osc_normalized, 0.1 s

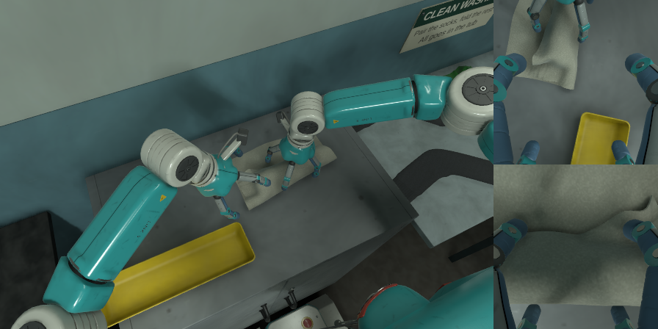R 514 -55 38, 1 2 -100, -70 -72 -2, 112, tips 0 -63 123, 62 0 124, 0 62 123, -62 0 124. L 461 122 174, 4 -50 -86, -52 -75 41, 115, tips 0 64 124, 64 0 123, 0 -64 123, -64 0 123. Camera 176 240 771, 46 -22 -86, -41 -91 2

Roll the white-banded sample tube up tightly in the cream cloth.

[-0.003, -0.002, -0.011, 0.000, 0.000, 0.000, -0.65, 0.000, 0.006, 0.000, -0.006, 0.000, 0.000, 0.000, -0.006, 0.000, 0.006, 0.000, 0.000, 0.002, 0.010, 0.006, -0.092, -0.024, -0.008, -0.82, 0.000, 0.000, 0.000, 0.000, 0.000, 0.000, 0.000, 0.000, 0.000, 0.000, 0.000, 0.000]
